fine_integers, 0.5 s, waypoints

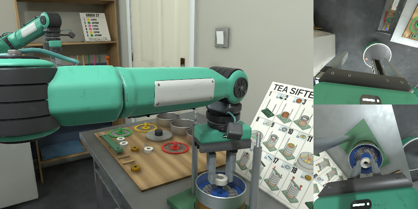R 549 -622 107, 1 0 -100, -93 36 -1, 30. L 389 307 275, 0 0 -100, 0 -100 0, 110. Base. Camera 164 -1005 419, 49 83 -26, 86 -51 -2
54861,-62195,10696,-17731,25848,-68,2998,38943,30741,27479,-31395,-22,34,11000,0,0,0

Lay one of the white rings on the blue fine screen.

54870,-62303,9341,-17731,25851,-64,31,38947,30753,27473,-31391,-23,14,11000,0,-9,0
